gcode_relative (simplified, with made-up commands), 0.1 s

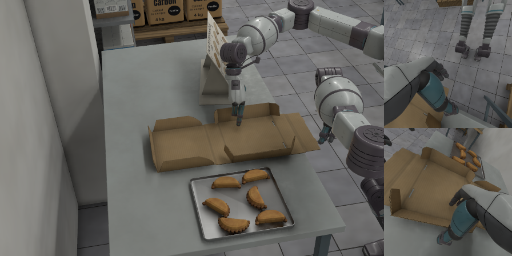R 735 -285 48, -7 -23 -97, 24 94 -24, 66, tips 21 -1 154, 21 117 154, 9 54 93. L 462 -22 58, 34 37 -87, 59 63 50, 89, tips 21 -3 154, 30 -112 155, 6 -113 154. Base. Camera 1153 1310 1195, -11 -79 -60, -98 17 -5

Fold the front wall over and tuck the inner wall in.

T2 G91 G1 X0.0 Y0.0 Z0.0 A0.0 B0.0 C0.0 S81.6
T2 M100 (thumb) 0.0 -8.5 0.3
T2 M100 (index) 0.7 5.8 -0.2
T2 M100 (middle) 0.0 3.7 0.0
